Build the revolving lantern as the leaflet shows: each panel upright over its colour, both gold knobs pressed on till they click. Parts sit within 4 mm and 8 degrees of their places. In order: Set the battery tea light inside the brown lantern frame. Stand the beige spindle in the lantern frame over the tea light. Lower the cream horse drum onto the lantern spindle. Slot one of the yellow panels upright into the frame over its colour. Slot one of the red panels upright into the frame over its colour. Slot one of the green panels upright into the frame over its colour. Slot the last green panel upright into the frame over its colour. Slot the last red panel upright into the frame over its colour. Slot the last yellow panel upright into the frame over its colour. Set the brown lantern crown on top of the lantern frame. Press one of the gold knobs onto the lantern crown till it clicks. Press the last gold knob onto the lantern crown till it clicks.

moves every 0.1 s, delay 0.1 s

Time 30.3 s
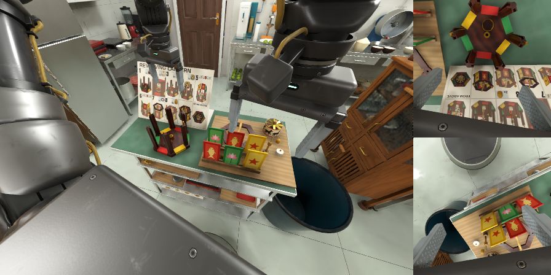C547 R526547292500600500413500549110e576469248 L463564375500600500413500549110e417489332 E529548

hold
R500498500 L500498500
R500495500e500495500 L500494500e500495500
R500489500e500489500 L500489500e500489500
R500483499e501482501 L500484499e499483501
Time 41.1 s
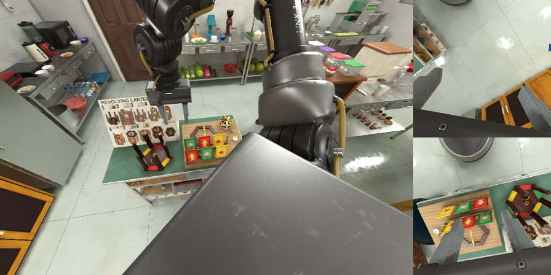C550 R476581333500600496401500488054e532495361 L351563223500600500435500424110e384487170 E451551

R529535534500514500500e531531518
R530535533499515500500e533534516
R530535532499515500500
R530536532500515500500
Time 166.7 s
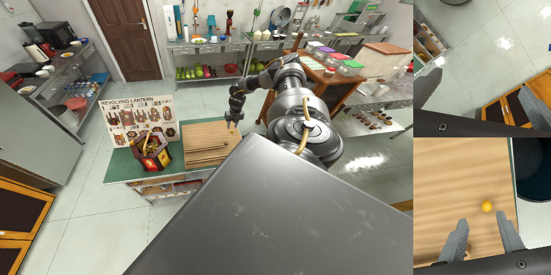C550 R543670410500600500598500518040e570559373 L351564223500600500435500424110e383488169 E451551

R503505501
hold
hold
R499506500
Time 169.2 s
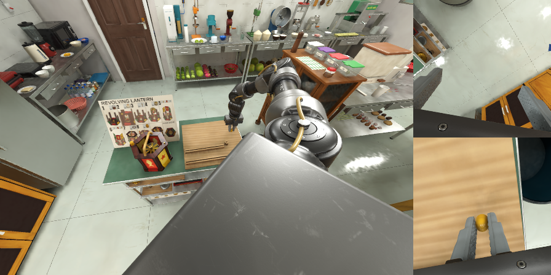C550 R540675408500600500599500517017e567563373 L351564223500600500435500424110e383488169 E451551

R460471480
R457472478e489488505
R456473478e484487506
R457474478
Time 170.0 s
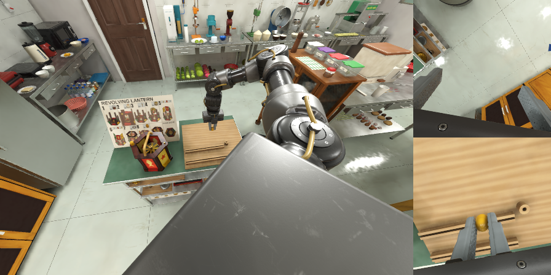C550 R505653391500600500598500518017e558553377 L351564223500600500435500424110e383488170 E451551

R454478477
R454479477e460488504 Le500500499
R454480477
R454480476500499500500
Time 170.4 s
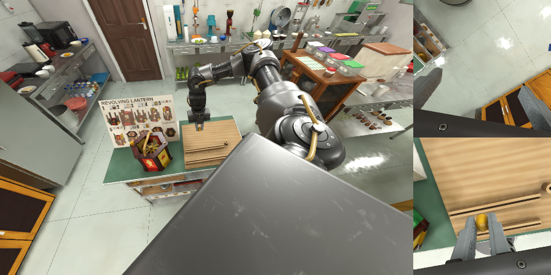C550 R487644381500600500598500519017e544550379 L351564223500600500435500424110e383489169 E451551

R454481476
R453482476e451482494
R453484476e449481491
R452485476e451486489
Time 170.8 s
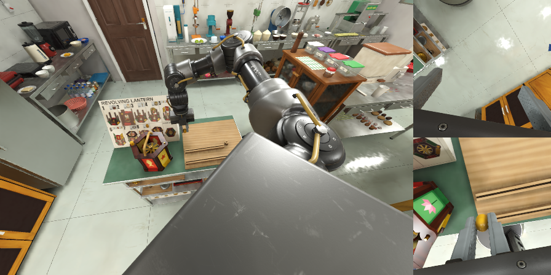C550 R468636371500600500598500519017e526544378 L351564223500600500435500424110e383488169 E451551

R453489476e453494487
R458494479
R464498482500499500500
R475506487
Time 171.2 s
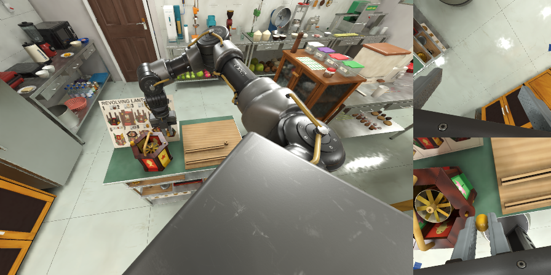C550 R449633362500600500598500519017e506540373 L351564223500600500435500424110e384489170 E451551

R485512492
R494513497
R499510500
R500505500
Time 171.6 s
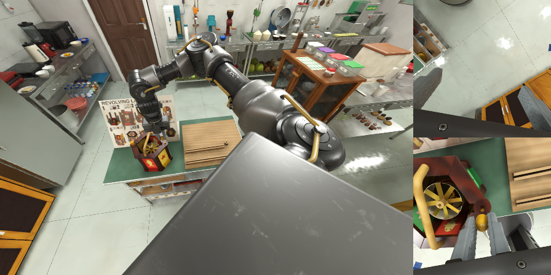C550 R444637359500600500598500520017e498543370 L351564223500600500435500424110e384489170 E451551

hold
hold
hold
R500500500
R501502501
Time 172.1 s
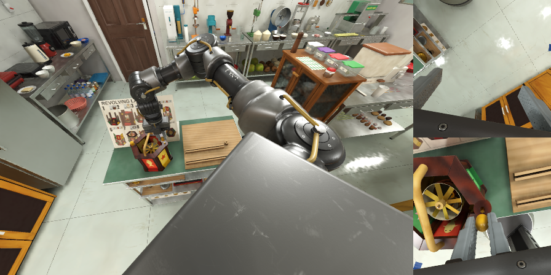C550 R443638359500600500598500520017e498544370 L351564223500600500435500424110e384489170 E451551

R501504501
R501505501
R500505500
R500504500
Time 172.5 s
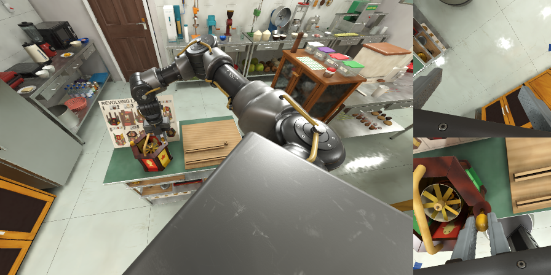C550 R444639359500600500598500520017e498545370 L351564223500600500435500424110e383489169 E451551

R500504500
R500505500
R500505500
R500505500
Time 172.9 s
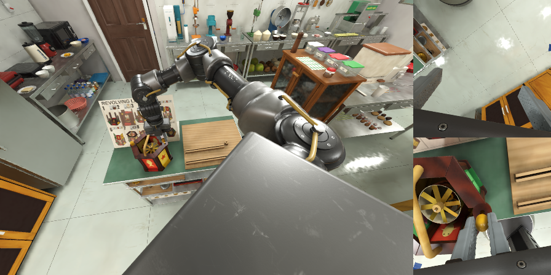C550 R444641359500600500598500520017e498547370 L351564223500600500435500424110e384489170 E451551

R500505500
R501505500
R501505500
R500505500
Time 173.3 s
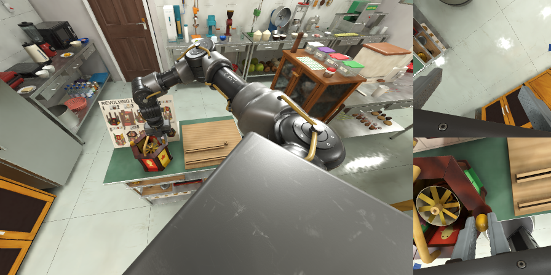C550 R443643359500600500598500520017e497548369 L351564223500600500435500424110e383489170 E451551

R500504500
hold
R500500500
hold
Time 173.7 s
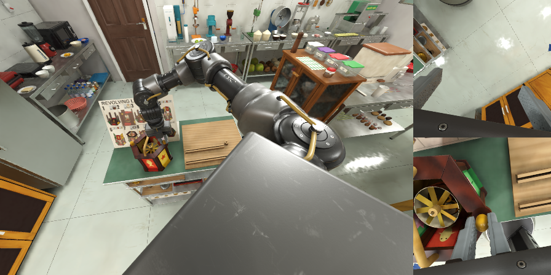C550 R444645359500600500598500520017e497549369 L351564223500600500435500424110e383489170 E451551

hold
R500501500
R500503500
R500505500
R500506500
R501506500
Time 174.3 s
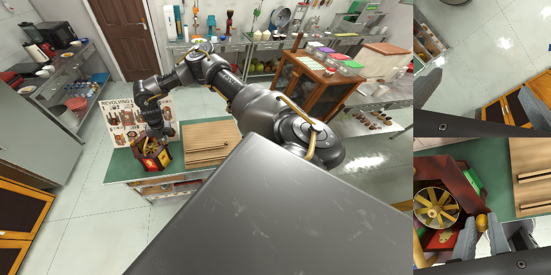C550 R443646359500600500598500520017e497550369 L351564223500600500435500424110e383489170 E451551

R501506500
R501509500
R501511500500500500500
R500512500
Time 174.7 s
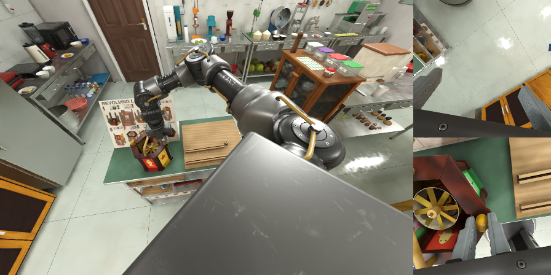C550 R443647360500600500598500520017e496550370 L351564223500600500435500424110e383489170 E451551

R499501502
R500501501
hold
hold
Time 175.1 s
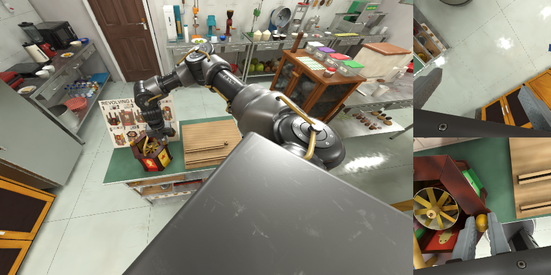C550 R444646359500600500598500520017e497550369 L351564223500600500435500424110e383489169 E451551

hold
hold
R500500499
hold
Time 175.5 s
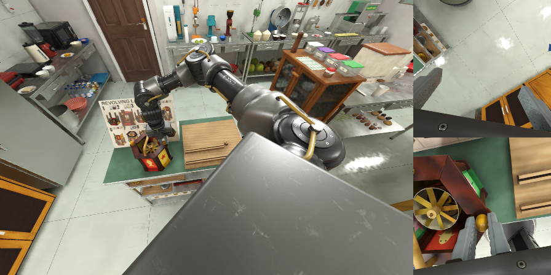C550 R443647360500600500598500520017e497550370 L351564223500600500435500424110e383489170 E451551

hold
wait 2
R500499499500500500515
hold
hold
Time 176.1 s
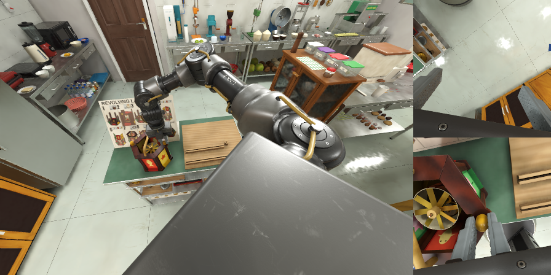C550 R443646359500600500598500520023e497550369 L351564223500600500435500424110e383489169 E451551

hold
R500496500
R500488501
R505478500500501500500
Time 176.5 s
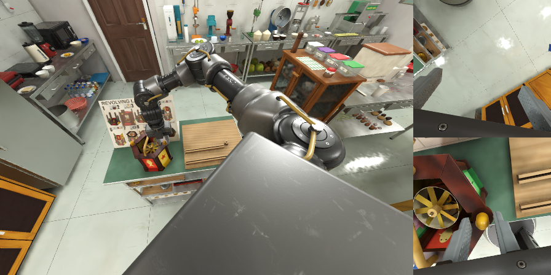C550 R443645359500600500598500520032e497550369 L351564223500600500435500424110e383489169 E451551

R513470499500502500500
R525467498500504500500e524470508
R539469498500505500500e535469510
R550475497500506499540e544477512
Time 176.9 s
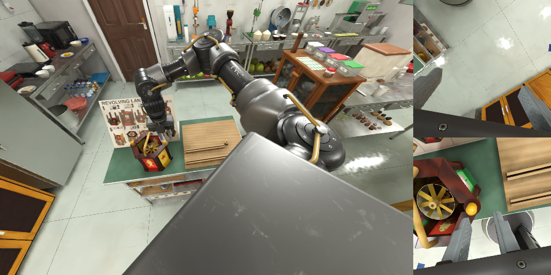C550 R451633359499600501599501516032e503542372 L351564223500600500435500424110e384489170 E451551

R554481496499506499540e548485511
R550487497499505499540e543484507
R543495497499504499540e537488505
R531502497500504499540
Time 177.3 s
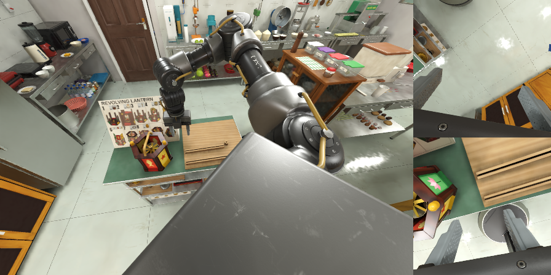C550 R471626357500600501600500509068e521534376 L351564223500600500435500424110e383489169 E451551

R517507498500503499535
R507508499
R502505500
hold
